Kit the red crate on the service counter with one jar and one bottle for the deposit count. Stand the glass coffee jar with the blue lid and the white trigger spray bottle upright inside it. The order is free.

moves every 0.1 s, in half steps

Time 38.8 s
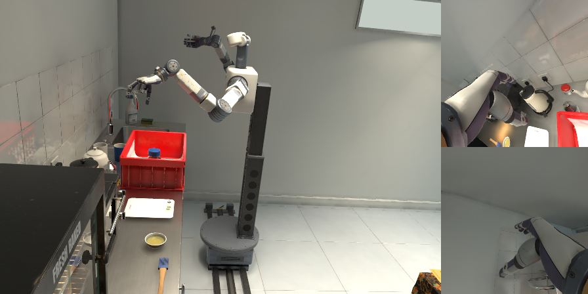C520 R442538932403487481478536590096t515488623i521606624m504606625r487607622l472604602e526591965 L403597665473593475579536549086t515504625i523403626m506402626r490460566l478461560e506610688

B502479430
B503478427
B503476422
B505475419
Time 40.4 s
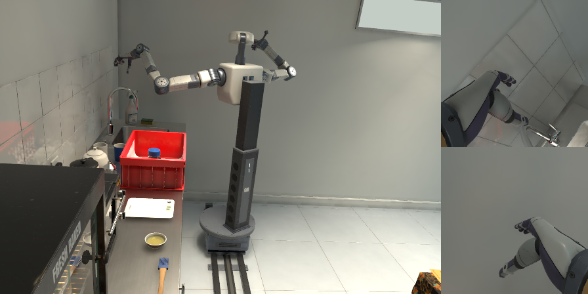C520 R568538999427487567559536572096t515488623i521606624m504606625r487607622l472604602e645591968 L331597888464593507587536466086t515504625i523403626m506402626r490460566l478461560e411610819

B513491444
B512493450
B510495457
B508496464
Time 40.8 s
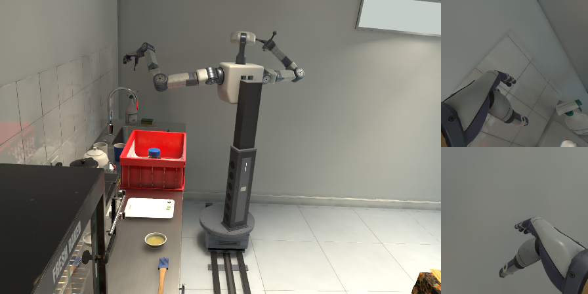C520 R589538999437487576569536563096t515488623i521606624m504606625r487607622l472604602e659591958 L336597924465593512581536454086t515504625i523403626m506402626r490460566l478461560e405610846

B506497471
B505498479
B504499487
hold
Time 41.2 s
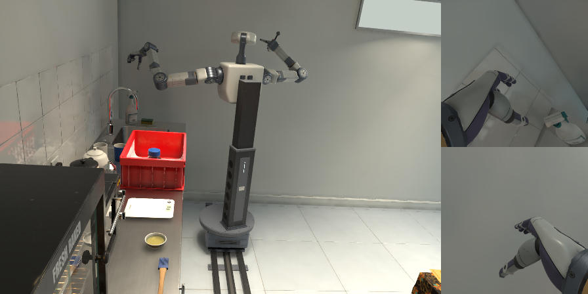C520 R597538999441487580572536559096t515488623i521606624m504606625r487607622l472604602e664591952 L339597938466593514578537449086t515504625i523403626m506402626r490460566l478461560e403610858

hold
hold
hold
hold
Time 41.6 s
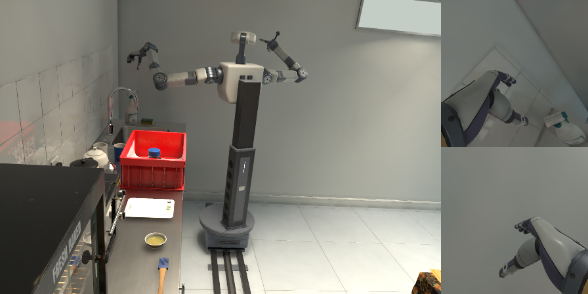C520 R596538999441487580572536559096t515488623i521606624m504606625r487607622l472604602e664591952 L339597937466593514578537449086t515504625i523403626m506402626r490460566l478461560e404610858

hold
hold
hold
hold
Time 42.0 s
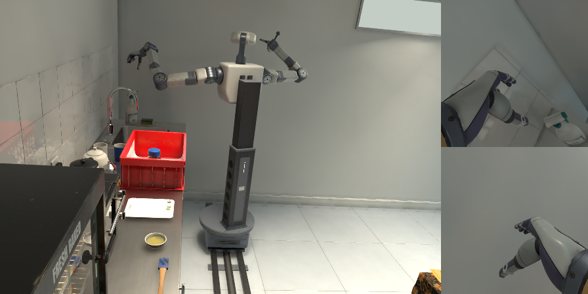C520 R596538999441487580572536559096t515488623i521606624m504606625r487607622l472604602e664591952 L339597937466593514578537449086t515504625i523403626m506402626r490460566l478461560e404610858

hold
hold
L501520501t500496500i500508500m501504500
L503544503
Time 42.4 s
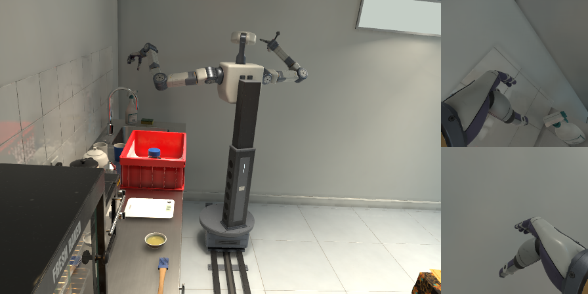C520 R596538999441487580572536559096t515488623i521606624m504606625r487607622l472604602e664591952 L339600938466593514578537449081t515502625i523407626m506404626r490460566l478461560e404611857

L503570503t500496500i500502499m500504500
L501582501t500496500i500501499m500504500
L501590501t500496500m500504500
L503592503501502501500t500499500i501500500m500500499
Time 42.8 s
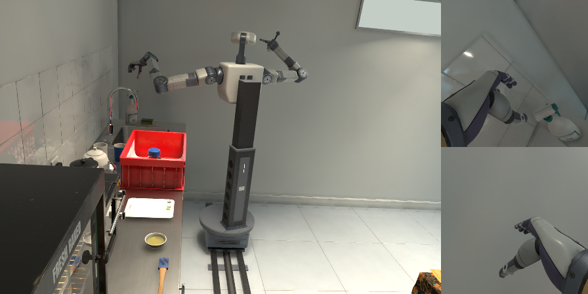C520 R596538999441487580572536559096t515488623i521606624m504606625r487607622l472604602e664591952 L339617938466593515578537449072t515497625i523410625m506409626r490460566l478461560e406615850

L504588504t500493500i500503500m500503499r500500499l500500499
L504584504t500499500i500501500m500502500r500500501l501500500
L503568503t500495500i500504500m500504500r500500499l500500499
L501548501t500502500i500499500m500501500r500500501l501500500
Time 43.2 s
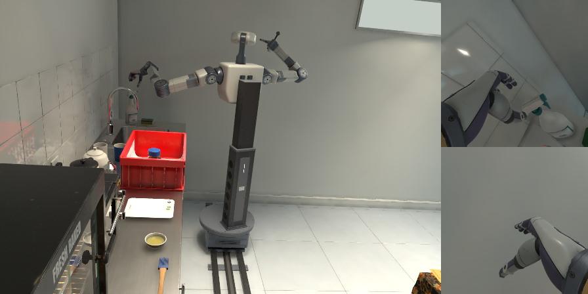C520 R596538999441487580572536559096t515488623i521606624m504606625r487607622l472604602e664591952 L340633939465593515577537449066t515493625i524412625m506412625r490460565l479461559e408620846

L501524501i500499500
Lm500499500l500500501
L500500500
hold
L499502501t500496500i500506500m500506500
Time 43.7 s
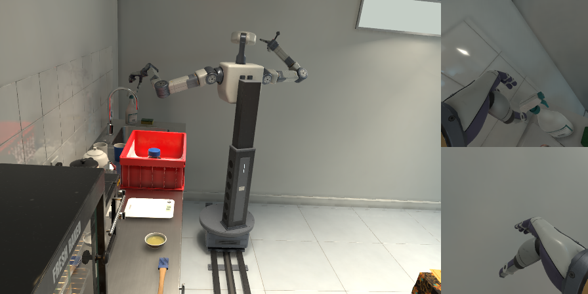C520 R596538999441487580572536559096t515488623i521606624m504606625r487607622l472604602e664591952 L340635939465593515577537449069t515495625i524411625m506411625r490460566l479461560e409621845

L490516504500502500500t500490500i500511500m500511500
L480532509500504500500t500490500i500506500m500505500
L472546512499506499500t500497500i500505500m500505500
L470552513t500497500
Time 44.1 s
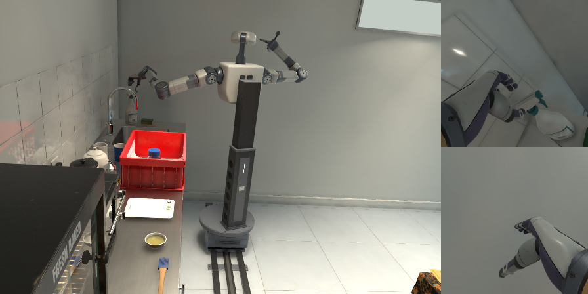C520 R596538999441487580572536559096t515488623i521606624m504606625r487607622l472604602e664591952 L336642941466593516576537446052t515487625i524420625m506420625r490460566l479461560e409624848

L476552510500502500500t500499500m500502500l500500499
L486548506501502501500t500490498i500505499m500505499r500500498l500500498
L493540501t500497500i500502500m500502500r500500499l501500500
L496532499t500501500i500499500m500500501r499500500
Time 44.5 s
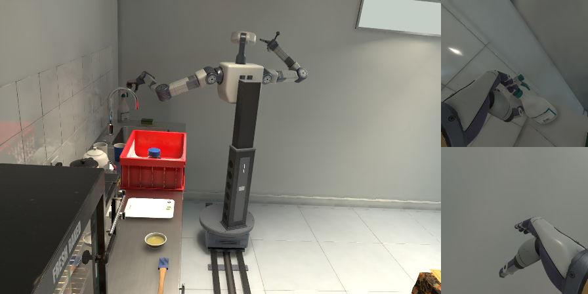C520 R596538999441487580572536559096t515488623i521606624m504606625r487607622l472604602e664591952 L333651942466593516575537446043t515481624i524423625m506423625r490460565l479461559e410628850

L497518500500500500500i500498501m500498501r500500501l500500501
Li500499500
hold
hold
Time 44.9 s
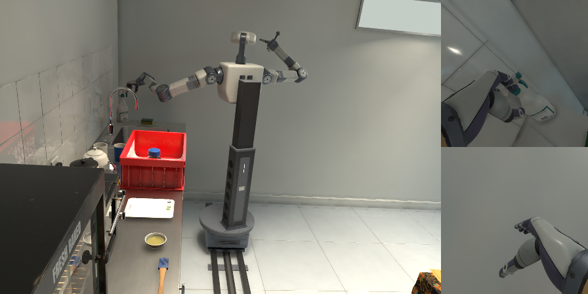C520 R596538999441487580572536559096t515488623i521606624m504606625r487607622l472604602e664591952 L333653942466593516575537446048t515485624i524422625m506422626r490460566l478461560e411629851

hold
hold
hold
L500478500
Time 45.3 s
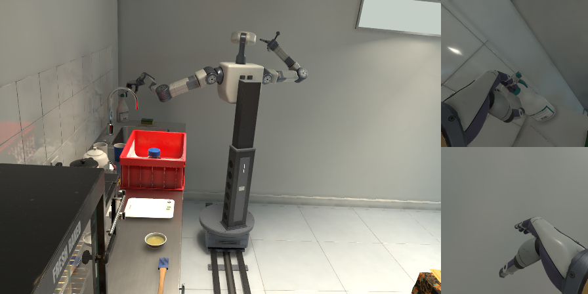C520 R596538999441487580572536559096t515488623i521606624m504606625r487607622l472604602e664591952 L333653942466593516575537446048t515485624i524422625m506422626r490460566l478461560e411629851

L500454500
L493440501
L483444506
L462462513
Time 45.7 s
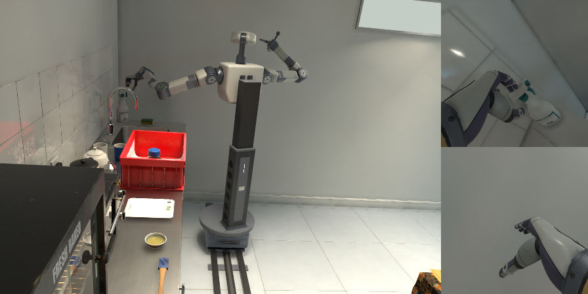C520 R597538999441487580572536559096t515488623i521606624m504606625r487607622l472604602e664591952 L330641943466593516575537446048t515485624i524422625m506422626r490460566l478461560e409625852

L445486519500498500500
L435500523
L435504523500498500500
L448514519
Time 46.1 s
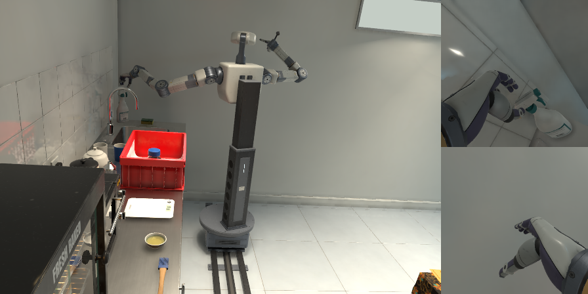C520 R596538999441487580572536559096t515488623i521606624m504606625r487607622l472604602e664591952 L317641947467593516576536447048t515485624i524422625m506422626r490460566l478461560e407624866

L461526514
L479538507
L492544500
L499544499
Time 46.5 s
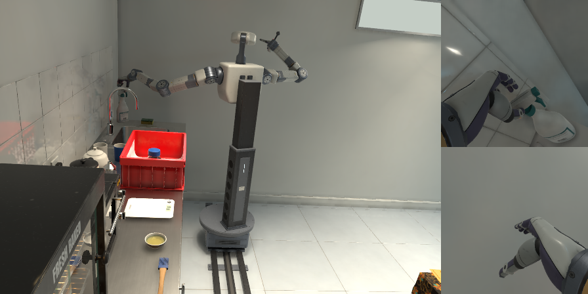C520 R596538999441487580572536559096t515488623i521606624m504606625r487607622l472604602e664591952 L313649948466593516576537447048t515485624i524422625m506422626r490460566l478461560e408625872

L499538499
L500524500
hold
hold
hold
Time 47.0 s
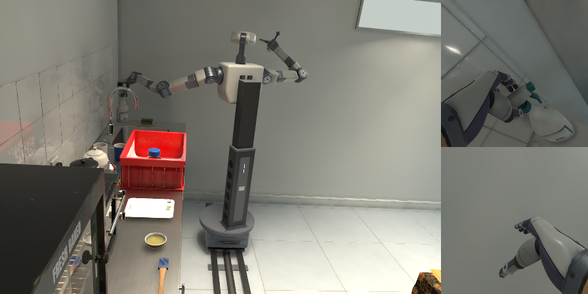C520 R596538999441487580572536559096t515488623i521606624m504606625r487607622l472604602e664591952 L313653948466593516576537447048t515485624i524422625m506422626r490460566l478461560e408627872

Lt500494500i500505500m500506500
hold
Li500505500m500506500
Lt500495500i500505500m500506500
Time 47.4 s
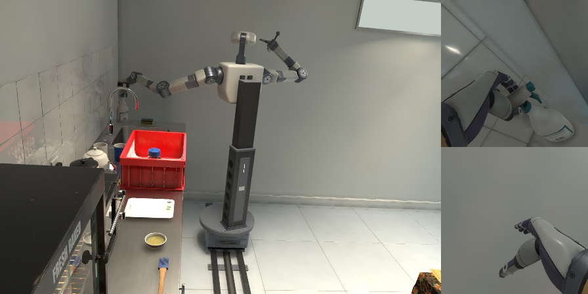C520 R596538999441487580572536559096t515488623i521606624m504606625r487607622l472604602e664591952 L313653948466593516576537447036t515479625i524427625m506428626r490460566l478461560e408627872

Lt500496500i500504500m500506500
Lt500501500i500505500m500506500
Li500504500m500506500
Lt500501500i500504500m500506500
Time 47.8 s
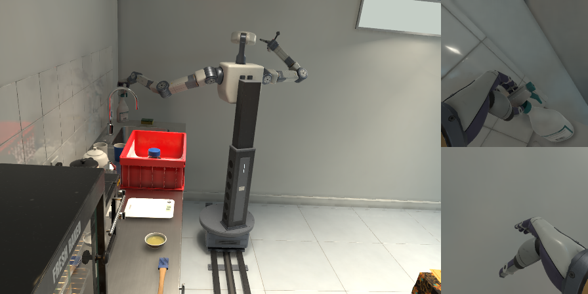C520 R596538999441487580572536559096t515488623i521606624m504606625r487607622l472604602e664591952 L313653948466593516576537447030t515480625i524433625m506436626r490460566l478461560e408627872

Li500505500m500506500
Li500505500m500506500
Li500505500m500506500
Li500505500m500501499
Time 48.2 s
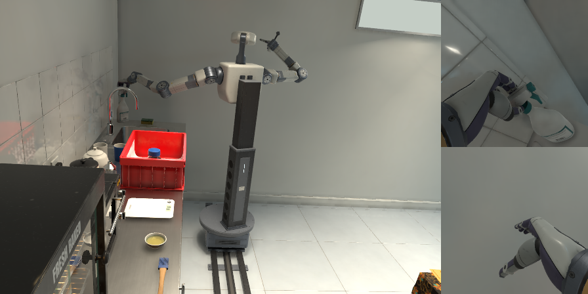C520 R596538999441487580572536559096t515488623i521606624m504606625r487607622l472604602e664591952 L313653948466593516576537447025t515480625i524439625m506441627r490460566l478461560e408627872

L500502500i500505500
Li500505500
Lt500491498i500502499m500504498
Lt501479495i498507497m499510496r500499498l501499498
Lt503468490i497513494m499515493r500500497
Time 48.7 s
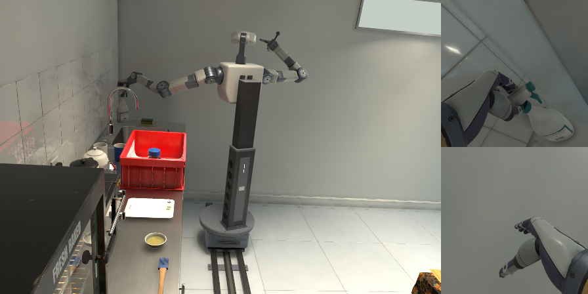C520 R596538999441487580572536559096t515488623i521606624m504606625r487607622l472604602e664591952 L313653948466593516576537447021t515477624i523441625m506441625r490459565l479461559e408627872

Lt503466488i497516493m499517491l501500497
L500486500m499518491r500500497l500500497
L500462500t503468489r500500497
L504432499m497517492r500500497l500500498
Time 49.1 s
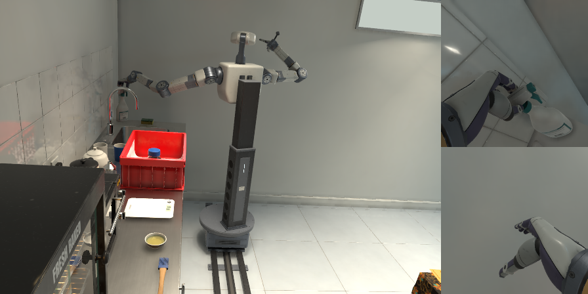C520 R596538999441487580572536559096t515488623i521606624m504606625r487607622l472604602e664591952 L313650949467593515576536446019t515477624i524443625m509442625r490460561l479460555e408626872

L514406494t504466488i497514494r500500497l501499498
L538398487
L563404478t504465487m497514493r500499497l500499498e492478439
L582418471501502501500e495480419
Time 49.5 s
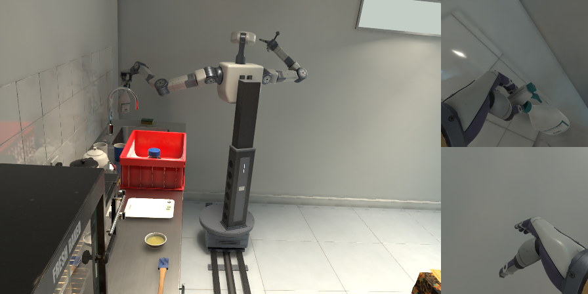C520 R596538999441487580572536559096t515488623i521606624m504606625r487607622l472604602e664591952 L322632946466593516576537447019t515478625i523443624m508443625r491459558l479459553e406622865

L592434467500504500500e498478417
L599440465r499499499l500499498e501470414
L602442465500504500500e502456415
L603440467e505446418
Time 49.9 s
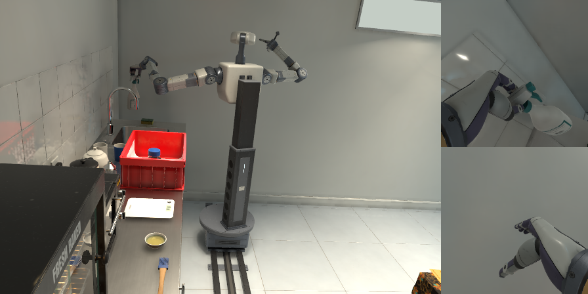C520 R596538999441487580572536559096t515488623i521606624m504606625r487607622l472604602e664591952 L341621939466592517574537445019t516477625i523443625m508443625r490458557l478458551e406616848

L603440467501504499500r500499499e508448429
L603440469e509472450
L603440469500504500500
L600440467
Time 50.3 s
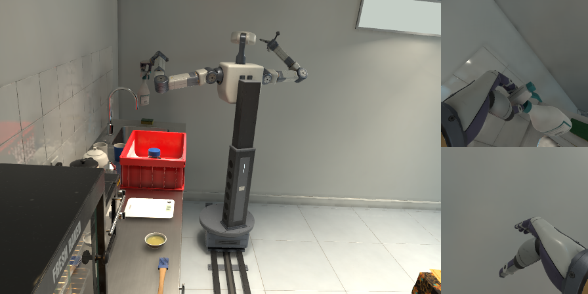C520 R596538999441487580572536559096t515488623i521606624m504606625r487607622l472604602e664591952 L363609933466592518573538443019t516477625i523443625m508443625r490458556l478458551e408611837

L597442464499502499500
L596442465500502497500
L599440465500504500500
L597442467
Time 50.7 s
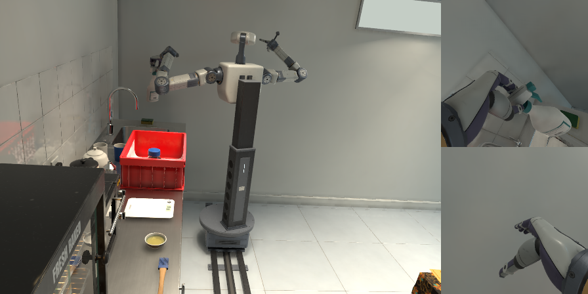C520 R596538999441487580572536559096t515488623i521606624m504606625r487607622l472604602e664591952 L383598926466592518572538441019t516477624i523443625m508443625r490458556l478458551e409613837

L593444468500502500500
L578452472
L556464480501502499500
L535476487t502466488i498513495m497515492r500499500
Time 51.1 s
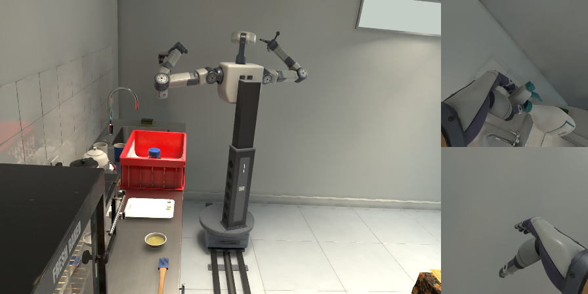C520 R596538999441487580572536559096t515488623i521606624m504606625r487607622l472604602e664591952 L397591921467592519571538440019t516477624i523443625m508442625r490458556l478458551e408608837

hold
L503492497
hold
L501494499500500500500
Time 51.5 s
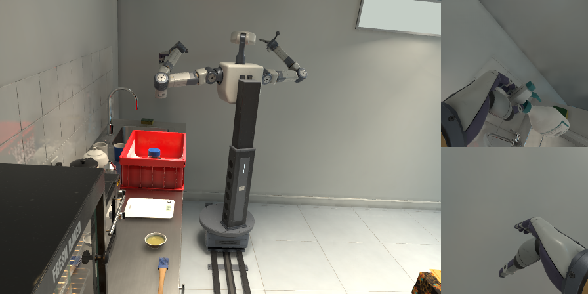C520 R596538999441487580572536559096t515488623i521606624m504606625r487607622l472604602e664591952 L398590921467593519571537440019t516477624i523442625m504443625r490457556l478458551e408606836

B500500502
Lt501466488i498514494m501514493 B500500508
B500500518
B500500528
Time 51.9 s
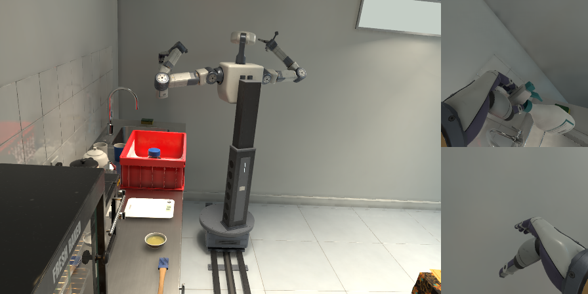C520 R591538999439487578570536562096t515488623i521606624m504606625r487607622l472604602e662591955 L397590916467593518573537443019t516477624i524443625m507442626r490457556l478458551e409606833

B500500537
B500500546
B499500554
B499500560
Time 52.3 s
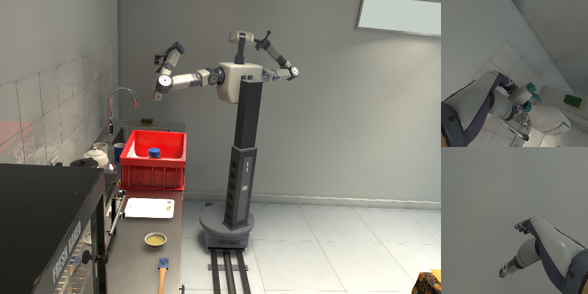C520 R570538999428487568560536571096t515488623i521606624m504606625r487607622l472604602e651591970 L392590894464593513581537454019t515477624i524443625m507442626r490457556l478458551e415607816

B500500567
B500500572
B500500578
B500500579
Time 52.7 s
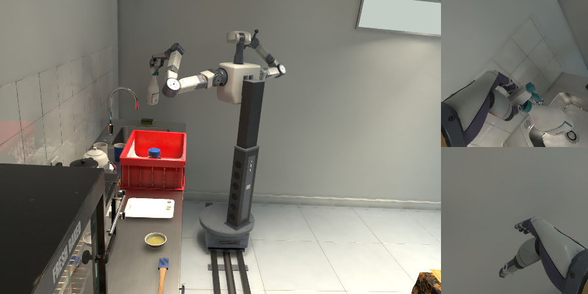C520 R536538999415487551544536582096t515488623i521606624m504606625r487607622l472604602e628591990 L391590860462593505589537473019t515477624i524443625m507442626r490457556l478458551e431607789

Li497513495m498516492 B500500581
B499501583
B499501582
B500500580
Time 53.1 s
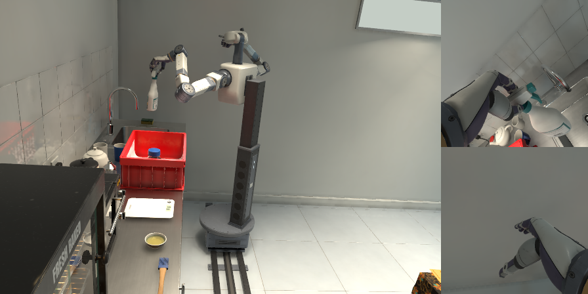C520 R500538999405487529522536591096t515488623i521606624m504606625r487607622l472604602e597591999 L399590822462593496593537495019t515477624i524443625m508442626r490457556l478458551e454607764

L504494501 B500500578
B500500573
B500500569
B500500564
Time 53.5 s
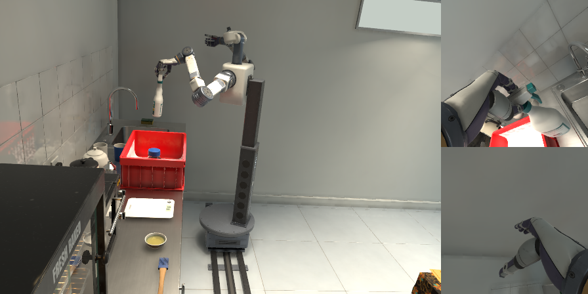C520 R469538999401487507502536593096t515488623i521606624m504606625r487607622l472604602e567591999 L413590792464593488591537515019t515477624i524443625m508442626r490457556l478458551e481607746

B500501556
B500501549
Lt504466488m497516491 B500500541
B500500532
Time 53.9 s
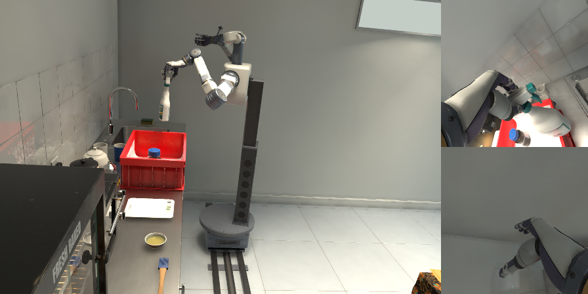C520 R452538992401487494489536593096t515488623i521606624m504606625r487607622l472604602e545591999 L426590774466593483589537528019t515477624i524443625m507442626r490457556l478458551e501606738

B500500523
B500500513
hold
hold
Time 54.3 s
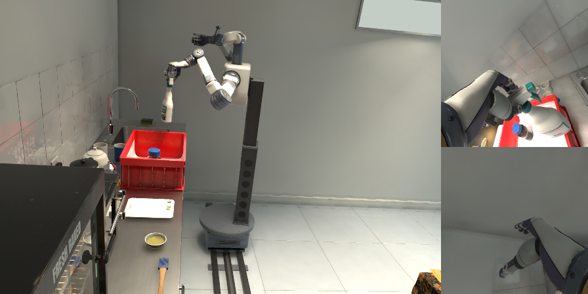C520 R448538990401487490486536592096t515488623i521606624m504606625r487607622l472604602e538591999 L429590770467593482588537531019t516477624i524443625m506443625r490457556l478458551e507606736

hold
hold
hold
hold
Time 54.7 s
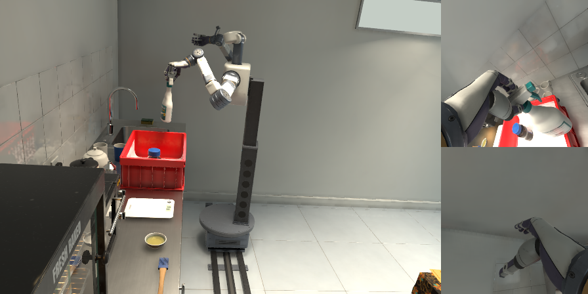C520 R448538990401487490486536592096t515488623i521606624m504606625r487607622l472604602e539591999 L429590771467593482588537531019t516477624i524443625m506443625r490457556l478458551e507606736

L497500480500500500500
L490508459501500499500
L482518435501500496500
L478524417
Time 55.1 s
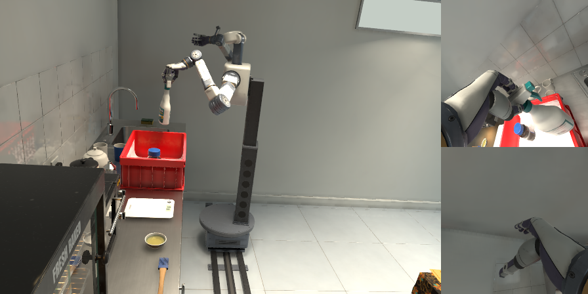C520 R448538990401487490486536592096t515488623i521606624m504606625r487607622l472604602e539591999 L426593761469593482588535531019t516477624i524443625m506443625r490457556l478458551e506614738

L477534410500500497500
L477542413501500496500t501466487m499515492
L481556422
L485570435500500497500e523560522
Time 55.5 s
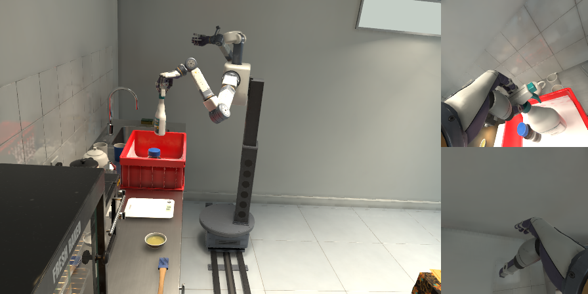C520 R448538989401487490486536592096t515488623i521606624m504606625r487607622l472604602e539591999 L421605742471594484589532531019t515477624i524443625m507443625r490457556l478458551e508628742

L488584455e529564528
L491592472e530564532
L496598487e533568538
L500598497e537564539
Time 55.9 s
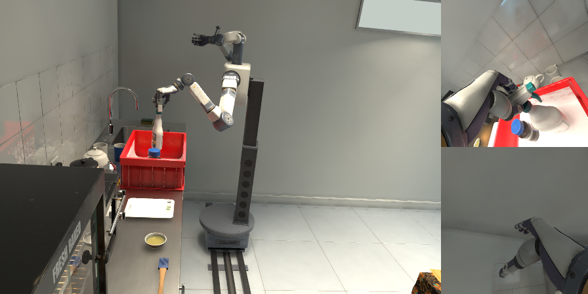C520 R448538990401487490486536592096t515488623i521606624m504606625r487607622l472604602e539591999 L419626736472595484590532531019t515477624i524443625m507443625r490457556l478458551e514642749

L503598503
L503596503
L503582503
L501566504
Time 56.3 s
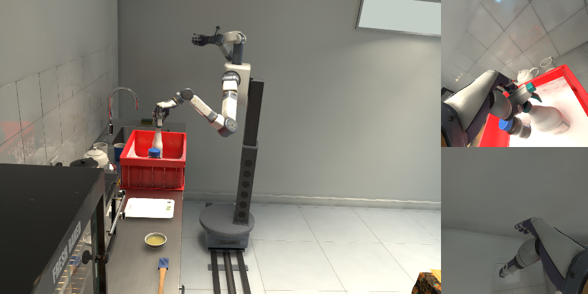C520 R448538990401487490486536592096t515488623i521606624m504606625r487607622l472604602e539591999 L420646736472595483590532531019t515477624i524443625m507443625r490457556l478458551e522653758

L501546504
L503528503
L503510503
L503500503
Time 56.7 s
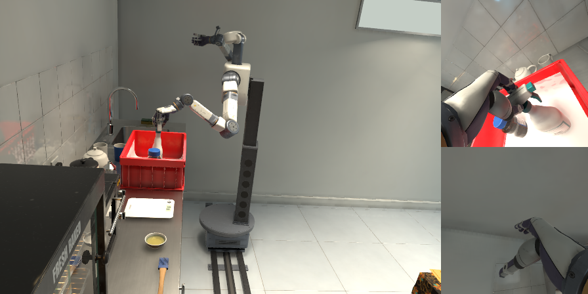C520 R448538990401487490486536592096t515488623i521606624m504606625r487607622l472604602e539591999 L420652736472594483589532531019t515477624i524443625m507442625r490457556l478458551e525657761

L501498501
hold
L500502500501500499500t501475493i498510496m498512494
Lt500491499i499503499m499504499
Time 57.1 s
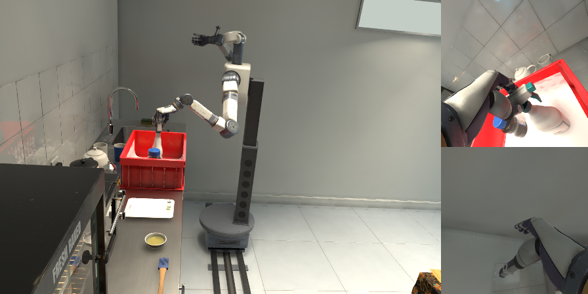C520 R448538990401487490486536592096t515488623i521606624m504606625r487607622l472604602e539591999 L420652736472595484590532531019t515477624i523442625m507442625r490457556l478458551e525657761

L501500501t500501500i500499500m500499500
L501498501t500503500i500497500m501497500
L500498500t500504499i500495500m501495500
Lt500513499i500484500m500479499r500502503l500502504
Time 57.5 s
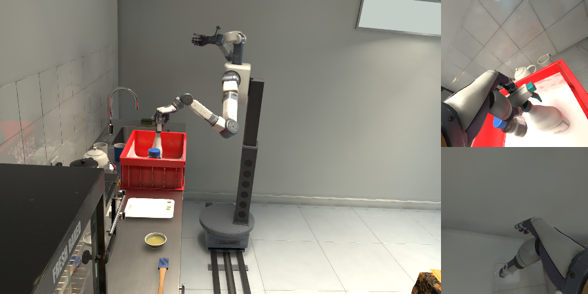C520 R448538990401487490486536592096t515488623i521606624m504606625r487607622l472604602e539591999 L420651737472595484590531531028t515481624i523438625m508437626r490457556l478458551e524656761

L501494499t500513500i500477500m499480499r500503504l500501503
L500474500t500507500i500482500m499483499r500502507l501502506
L500452500m499493500
L501434501t500498500r500500504l500500503
